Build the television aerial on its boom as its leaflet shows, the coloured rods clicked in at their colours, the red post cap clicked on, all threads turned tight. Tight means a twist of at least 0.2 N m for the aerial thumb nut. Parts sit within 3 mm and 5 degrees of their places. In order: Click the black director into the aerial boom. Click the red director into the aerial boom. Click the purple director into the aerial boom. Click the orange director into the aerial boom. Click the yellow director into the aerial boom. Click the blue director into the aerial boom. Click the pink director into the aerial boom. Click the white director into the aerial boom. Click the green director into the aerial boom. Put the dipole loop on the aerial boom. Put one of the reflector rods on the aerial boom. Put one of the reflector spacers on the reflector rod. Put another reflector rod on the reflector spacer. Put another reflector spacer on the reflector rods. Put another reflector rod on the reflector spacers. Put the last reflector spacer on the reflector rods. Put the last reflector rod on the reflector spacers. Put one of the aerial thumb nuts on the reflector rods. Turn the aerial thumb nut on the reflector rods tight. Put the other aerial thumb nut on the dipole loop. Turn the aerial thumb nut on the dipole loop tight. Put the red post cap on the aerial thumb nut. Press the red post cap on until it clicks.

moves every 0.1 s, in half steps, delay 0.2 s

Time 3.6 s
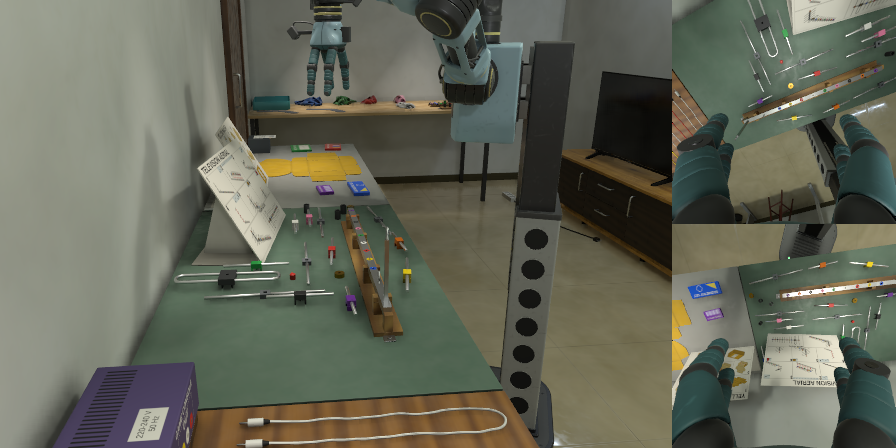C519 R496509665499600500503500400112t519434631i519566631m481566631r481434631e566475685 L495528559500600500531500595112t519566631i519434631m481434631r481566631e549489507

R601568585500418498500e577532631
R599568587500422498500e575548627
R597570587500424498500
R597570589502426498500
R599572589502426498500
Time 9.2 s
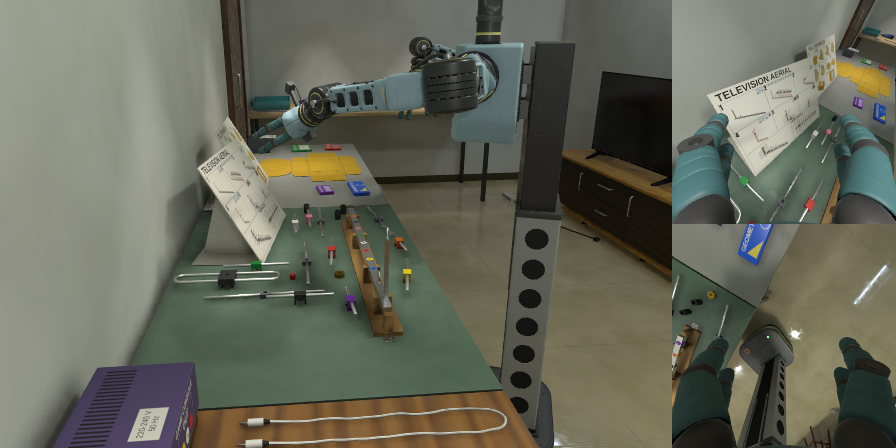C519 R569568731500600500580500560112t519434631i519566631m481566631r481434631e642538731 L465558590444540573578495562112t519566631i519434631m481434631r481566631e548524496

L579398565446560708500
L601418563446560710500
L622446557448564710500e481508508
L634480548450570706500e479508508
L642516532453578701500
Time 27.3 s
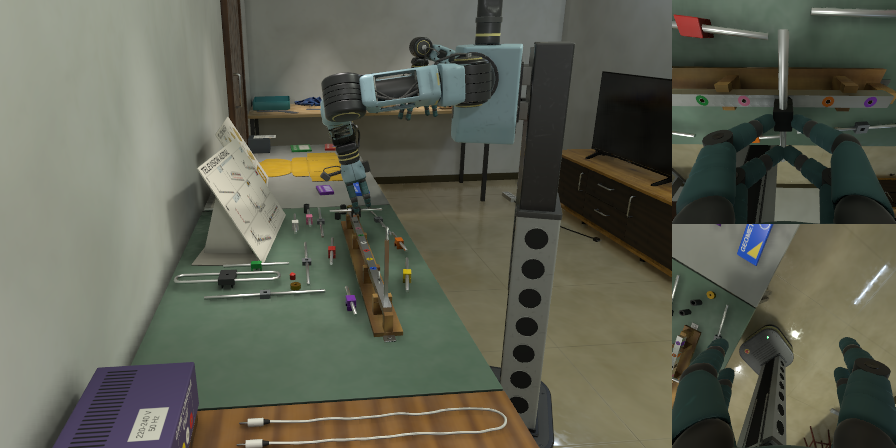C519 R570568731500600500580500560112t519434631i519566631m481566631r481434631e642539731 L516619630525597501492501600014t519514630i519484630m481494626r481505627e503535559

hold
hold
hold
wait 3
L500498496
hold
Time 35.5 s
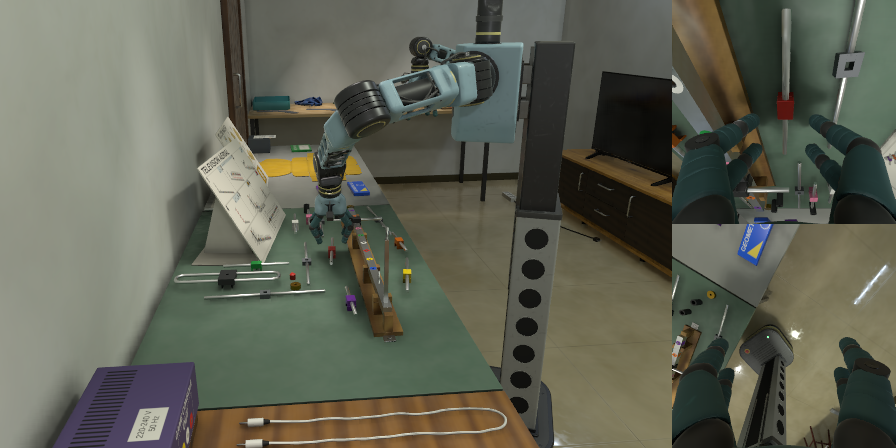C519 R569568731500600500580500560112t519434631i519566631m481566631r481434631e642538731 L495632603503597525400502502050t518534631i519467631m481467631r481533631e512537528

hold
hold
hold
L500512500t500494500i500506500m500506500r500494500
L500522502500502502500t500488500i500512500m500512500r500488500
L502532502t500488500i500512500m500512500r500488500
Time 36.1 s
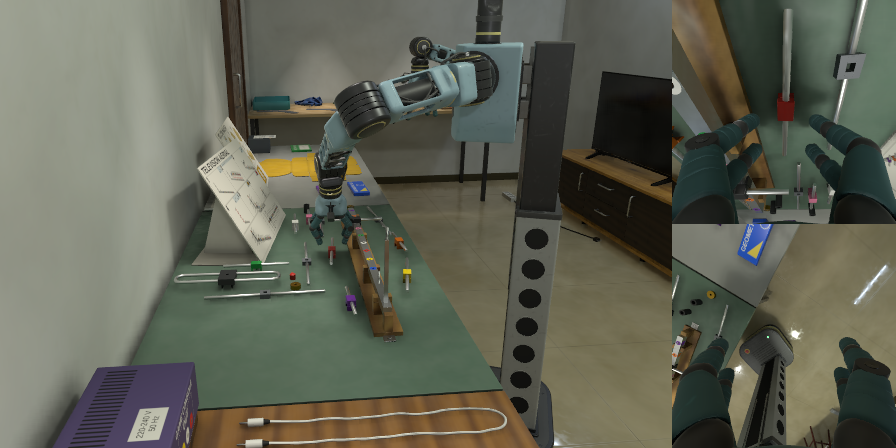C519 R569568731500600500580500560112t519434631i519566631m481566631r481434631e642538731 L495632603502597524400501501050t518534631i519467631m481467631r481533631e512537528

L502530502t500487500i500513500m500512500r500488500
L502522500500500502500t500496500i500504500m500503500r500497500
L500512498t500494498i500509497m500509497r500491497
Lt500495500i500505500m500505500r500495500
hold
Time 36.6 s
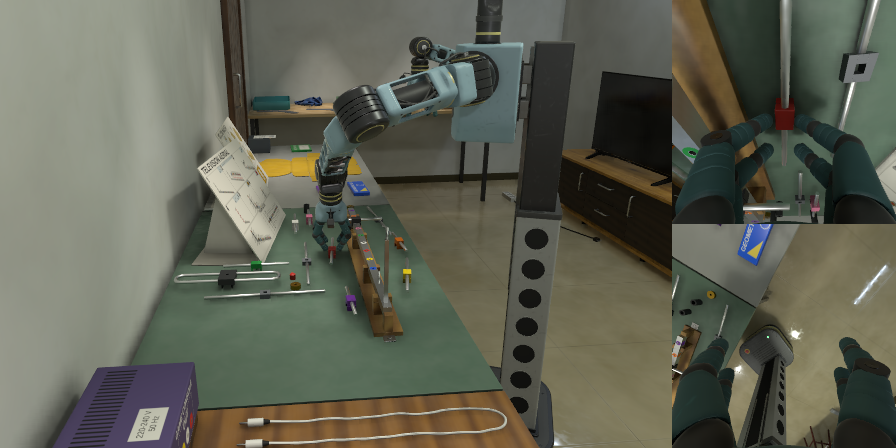C519 R569568731500600500580500560112t519434631i519566631m481566631r481434631e642538731 L495637604501597524400501502020t518518631i519481631m481481631r481519631e511540530

Lt501500500i500501500m500499501r500501501
Lt500494497i500511496m500508497r500492497
Lt500488494i500519491m500516492r500484492
Lt500485493i500523488m500520489r500480489
Li500523489m500514492r500486492
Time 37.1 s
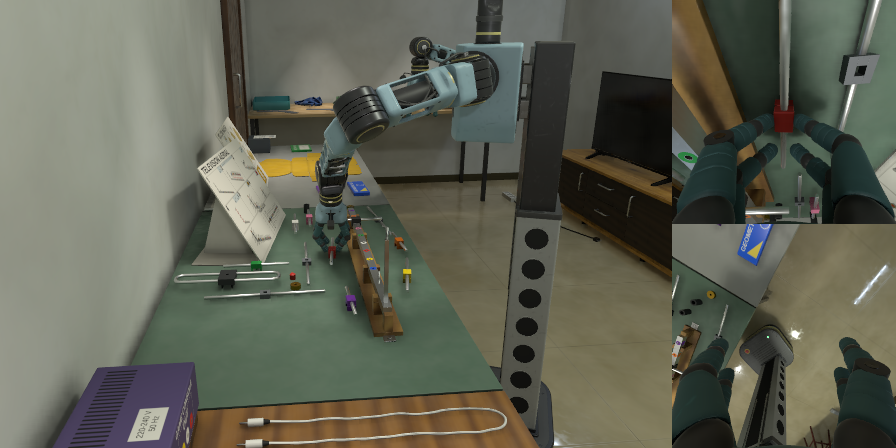C519 R570568731500600500580500560112t519434631i519566631m481566631r481434631e642538731 L494637604500597524400500502016t519516631i519484631m481486631r481514631e511540530

Lt500485494i500524489m500513494r500487494
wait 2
L502490500e496490504
L502478498500502500500
L506458495500512500500
L513440485500526500500
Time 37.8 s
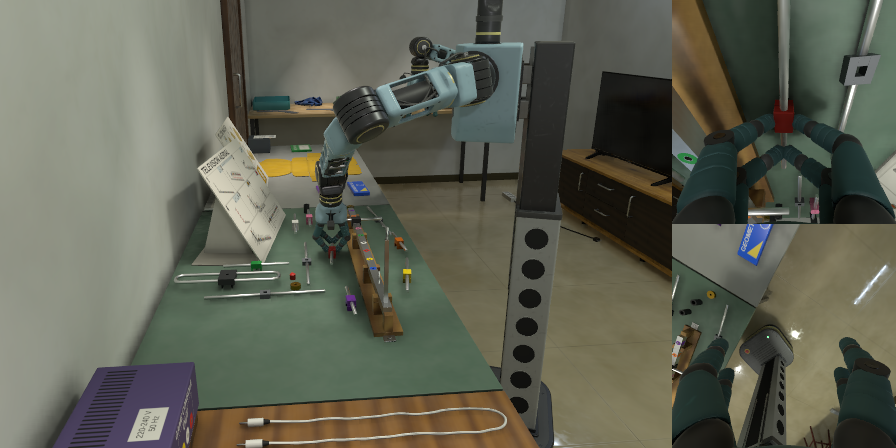C519 R569568731500600500580500560112t519434631i519566631m481566631r481434631e642538731 L494637604501597524400500502014t519515630i519485631m481494627r481506627e511540530

L524428472500548500500
L538424457500566500500
L549430446500580500500
L558438437500588500500
L562450433500590498500
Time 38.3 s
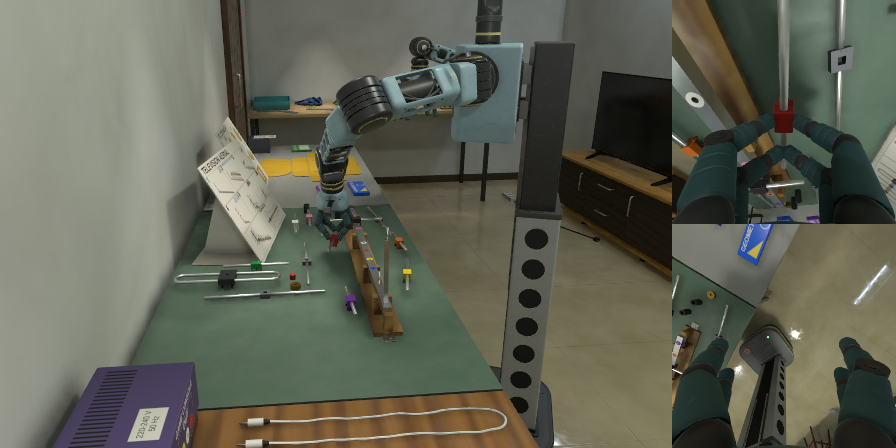C519 R569568731500600500580500560112t519434631i519566631m481566631r481434631e642538731 L497627600505597523402500522014t519515630i519485631m481494627r481506627e513534524

L564460429500592498500
L566472429500592498500e538482457
L566480429500592498500e537486461
L562492433500592500500
L557502439498590500500
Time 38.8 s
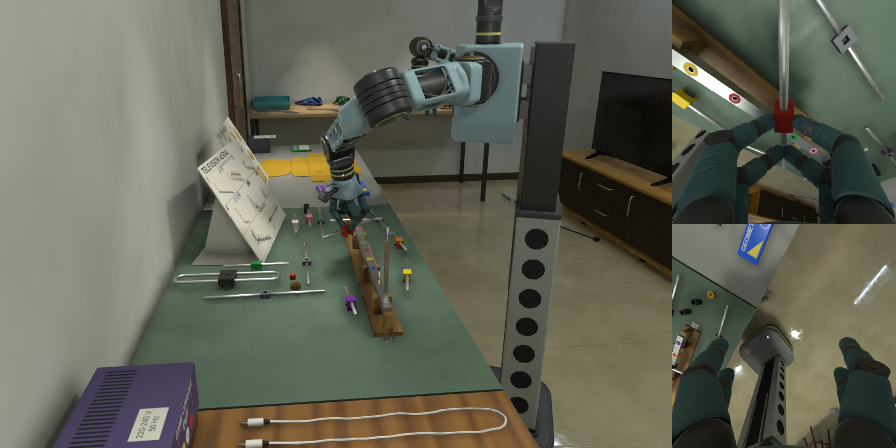C519 R569568731500600500580500560112t519434631i519566631m481566631r481434631e642538731 L509617587517597517431499573014t519515630i519485631m481494627r481506627e522530513

L548514450498580500500
L537524463498566498500e509516493
L524528476500544498500
L513528487
L504520494
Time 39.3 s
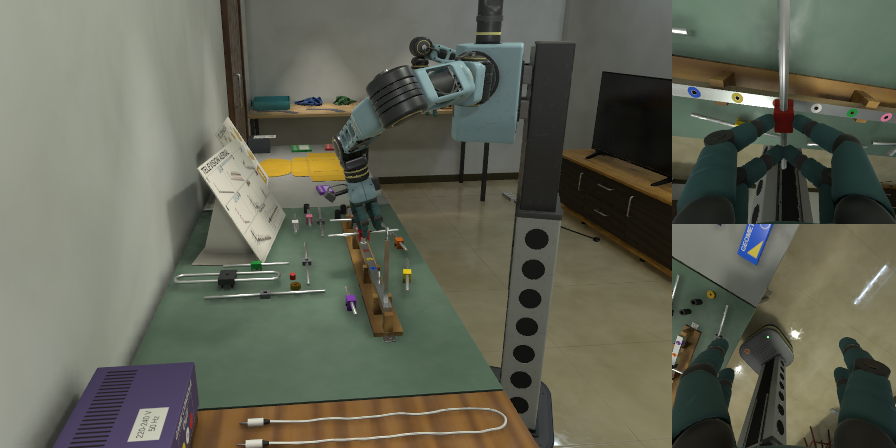C519 R570568731500600500580500560112t519434631i519566631m481566631r481434631e642538731 L519617576523597504482500598014t519515630i519485631m481494627r481506627e527530508

hold
L502504498
hold
Li501525488m500513493r500487493
hold
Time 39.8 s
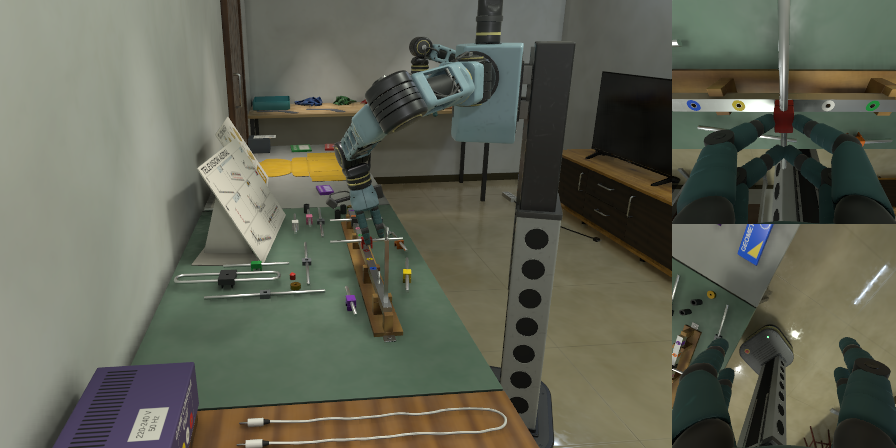C519 R569568731500600500580500560112t519434631i519566631m481566631r481434631e642538731 L521621574524597502492500600014t519515630i519485631m481494627r481506627e526532509

hold
L500502500498500502500
L500506500496500502500
L500510500
L500514498
L502516498
L502516498
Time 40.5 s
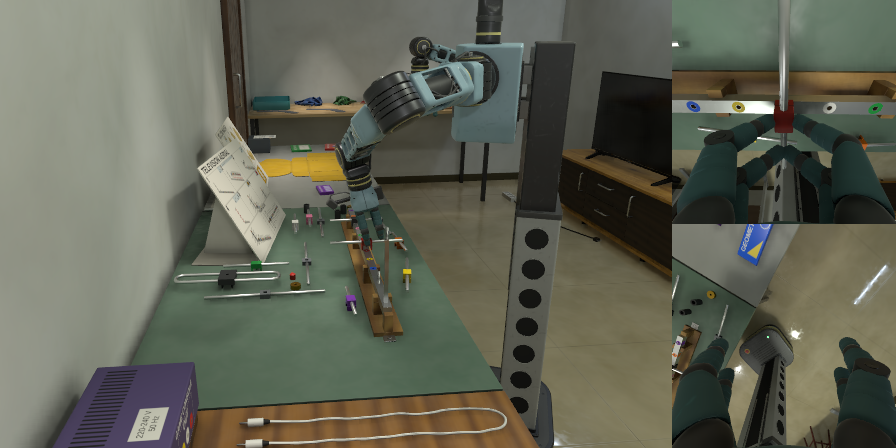C519 R569568731500600500580500560112t519434631i519566631m481566631r481434631e642538731 L521622575524597501492501600014t519515630i519485631m481494627r481506627e525532509

L502516498
L502514498
L502512498
hold
L500504500
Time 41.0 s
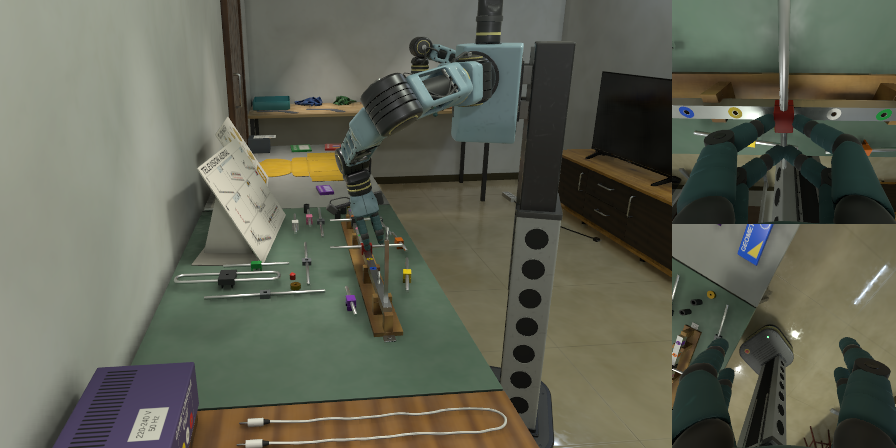C519 R569568731500600500580500560112t519434631i519566631m481566631r481434631e642538731 L521625574524597500492502600014t519515630i519485631m481494627r481506627e524533510

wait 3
Lt500493498i501513495m500507497r500493497
L502500498t501500500i500499500m500499500r500499500
Lt500502500i500498500m500498500r500502500
L502498498t500504500i500496500m500496500r500504500
L502492498t500504500m500497500r500504500
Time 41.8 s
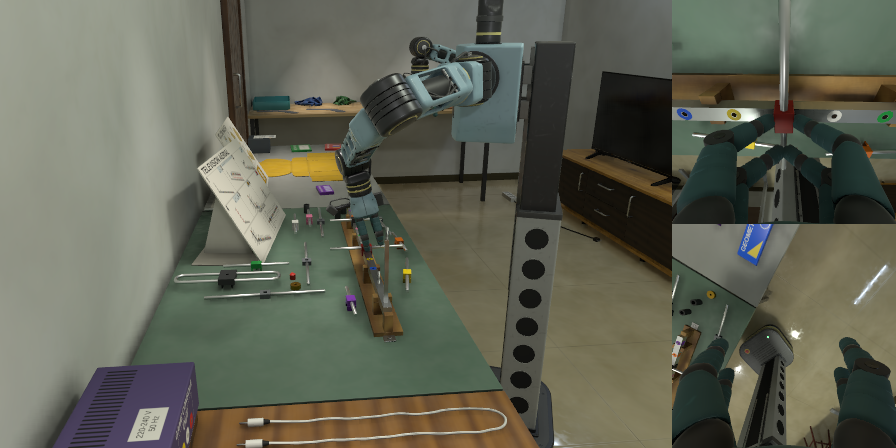C519 R569568731500600500580500560112t519434631i519566631m481566631r481434631e642538731 L520626575523597500492502600015t519515630i519484631m481494628r481506628e524533511

L502482498
L500476498t500501500m500493501r500507501
L500474498i500499500m500491502r500509502
Lt500501500m500492502r500508502
L502488500m500494502r500506502
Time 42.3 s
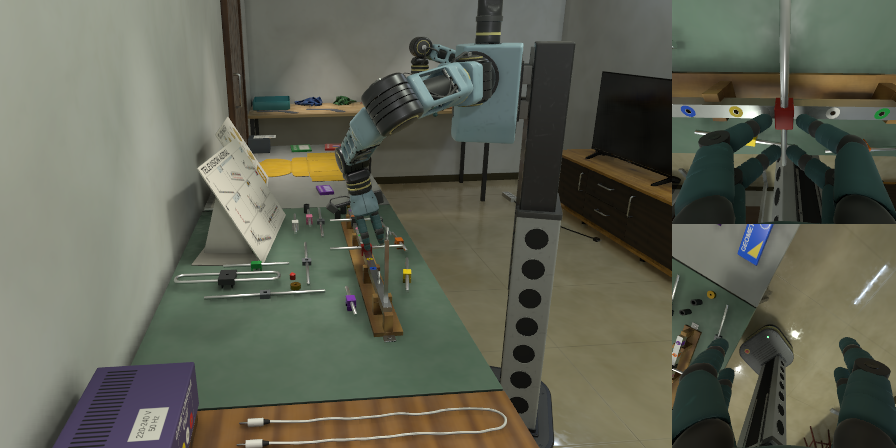C519 R569568731500600500580500560112t519434631i519566631m481566631r481434631e642538731 L521624574524597501492501600024t519520631i519480631m481489628r481511628e525533510

hold
hold
hold
Lr500501500
L500500498t500496500i500504500m500504500r500496500
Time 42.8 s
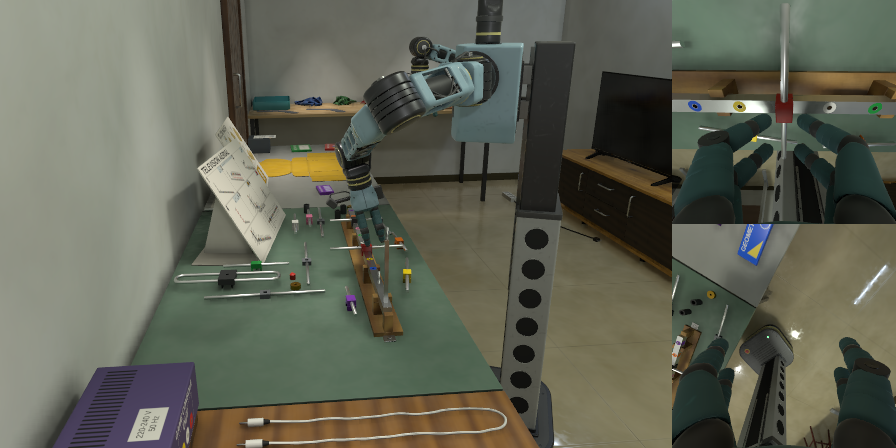C519 R569568731500600500580500560112t519434631i519566631m481566631r481434631e642538731 L521622574524597500492501600025t519521631i519479631m481480631r481520631e526532509

hold
L500502498i500504500m500504500
Lt500496500i500504500m500504500r500496500
L502504500i500504500m500504500r500496500
Lt500496500i500504500m500504500r500496500
L502504500t500496500i500504500m500504500r500496500
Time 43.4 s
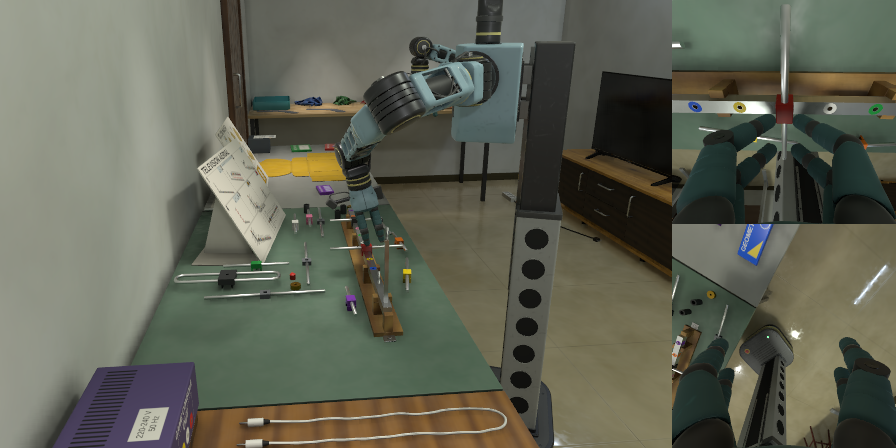C519 R569568731500600500580500560112t519434631i519566631m481566631r481434631e642538731 L520622574524597500492501600015t519516631i519484631m481485631r481515631e526532509

L502508498t500496500i500504500m500504500r500496500
L502514498t500496500i500504500m500504500r500496500
L502518498t500496500i500504500m500504500r500496500
L502520498t500496500i500504500m500504500r500496500
Lm500504500r500496500
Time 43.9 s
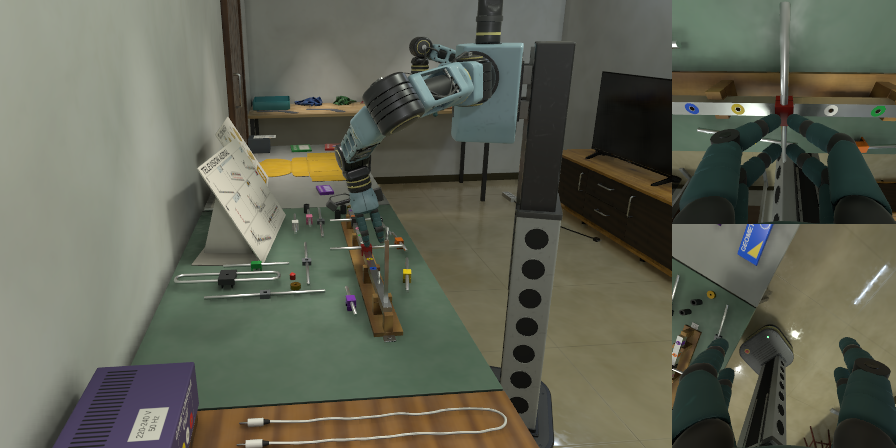C519 R570568731500600500580500560112t519434631i519566631m481566631r481434631e642538731 L520623574524597500492501600005t519510631i519489631m481491631r481509631e525532510

L502520496t500496500i500505500m500504500r500496500
Lt500496500
Lt500495500
Lt500497500i500502499m500502499r500498499
Lt500494497i500511495m500511495r500489495
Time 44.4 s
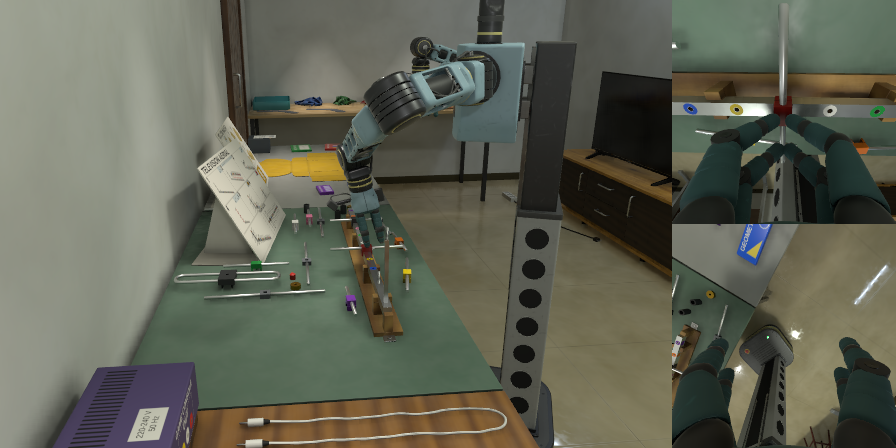C519 R570568731500600500580501560112t519434631i519566631m481566631r481434631e642538731 L520623575522598500492501600004t518509631i519488632m481493632r481507632e525533510

L503518494t500491496i500516494m500515493r500485493
L503510492t500501499i500506497m500504497r500496497
L503498492t500517502i500487501m500483501r500517501
L501482488500504496500t500528501i500474501m500469500r500530500
L502468480500514496500t500530501i500471501m500470500r500530500
L505462462500534498500i500482500
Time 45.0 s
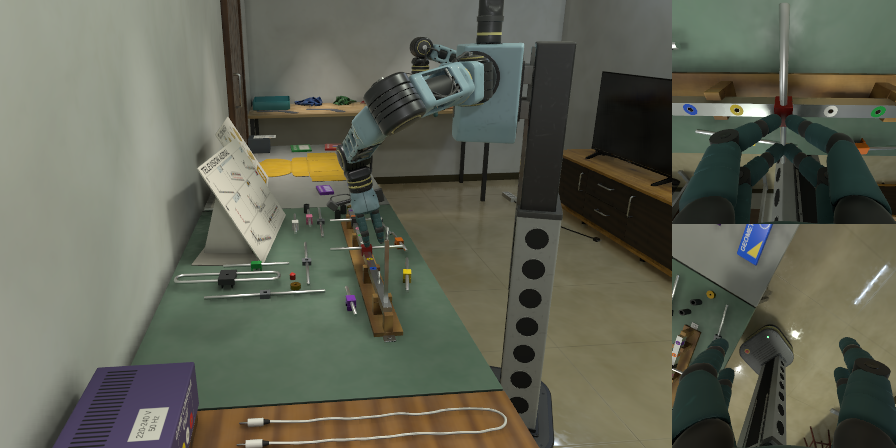C519 R570568731500600500580500560112t519434631i519566631m481566631r481434631e642538731 L521623574522597500492501600005t518510630i519489630m481492631r481508631e525533509

L509468441502556498500t500507499
L505478422502574498500t500501500
L496482409502586498500
L482484402500592498500t500499500
L473484397500594498500
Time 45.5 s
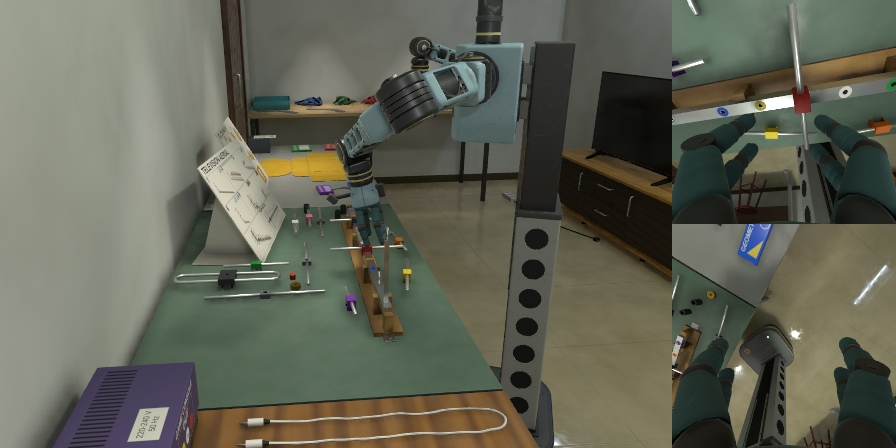C519 R570568731500600500580500560112t519434631i519566631m481566631r481434631e642538731 L521618566523597496517500599060t518539631i519462631m481462631r481538631e532531504

L463486392500594498500
L455490388500594498500
L450498379500594500500
L447512373498592500500
L450534375498586500500e547504486
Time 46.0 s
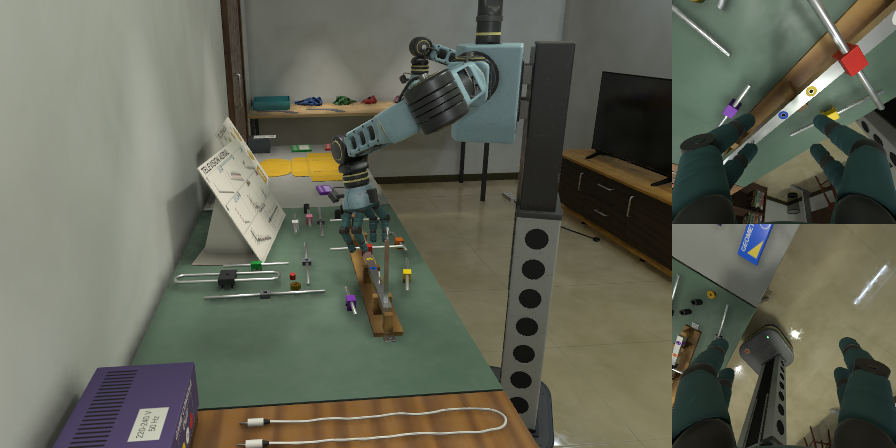C519 R569568731500600500580500560112t519434631i519566631m481566631r481434631e642538731 L515615547518597484571498570060t518538631i519462631m481462631r481538631e544530497

L456556384498576500500
L468572409498558500500
L479578438498540502500
L489568465
L497552484
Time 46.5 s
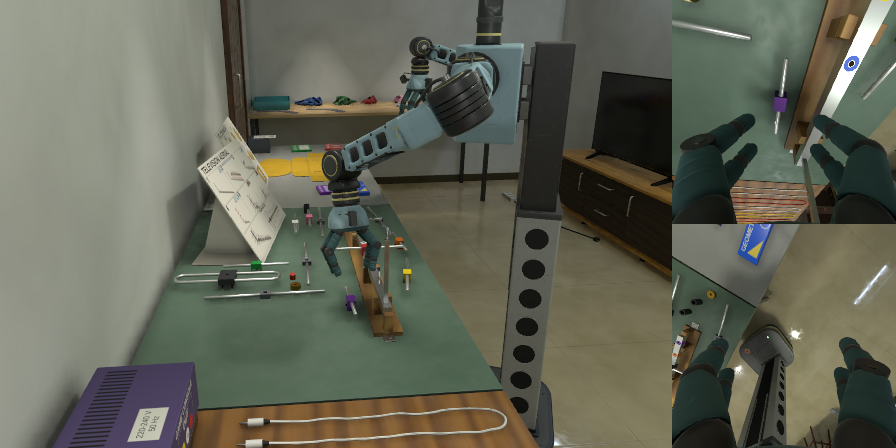C519 R569568731500600500580500560112t519434631i519566631m481566631r481434631e642539731 L505622524508597477597497523060t518538631i519462631m481462631r481538631e552531494

L501530494500504502500
hold
hold
hold
hold
